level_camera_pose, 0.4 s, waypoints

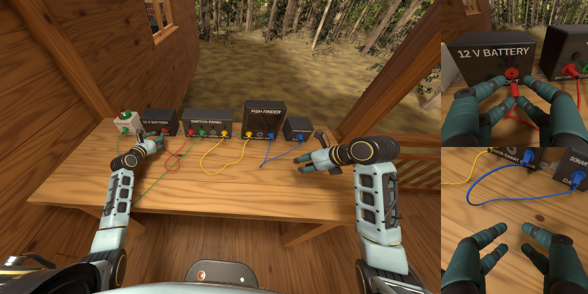R 311 451 327, -20 86 46, 92 0 40, 20, tips 19 -18 131, 19 18 131, -19 18 131, -19 -18 131. L -303 501 512, 17 32 93, 98 1 -18, 23, tips 19 20 131, 19 -20 131, -19 -6 130, -19 12 132. Base. Camera 566, 0 74 67, 100 0 0
R578613332480586546592500540020t500500500i500500500m500500500r500500500 L424625378517532593598501482023t500500500i500500500m500500500r500500500 B500500500

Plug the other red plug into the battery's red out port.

Rm500501500 L424625380517531593598501482023t500499500i500501500m500523486r500478489
